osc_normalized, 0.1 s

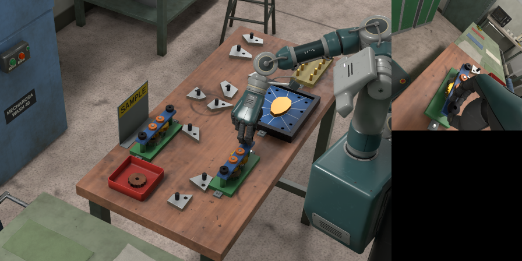R 436 -120 87, -1 1 -100, -20 98 1, 19, tips 15 30 124, 24 63 125, 6 64 125, -10 43 56, -22 42 51. Base. Camera -361 1112 1347, 48 -59 -65, -76 -65 3

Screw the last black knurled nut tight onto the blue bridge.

[-0.001, 0.001, -0.003, 0.001, -0.001, 0.205, 0.54, 0.000, -0.007, 0.001, 0.001, 0.006, 0.000, 0.000, 0.006, 0.001, 0.000, 0.000, 0.000, 0.000, 0.000, 0.000, 0.000, 0.000, 0.000]
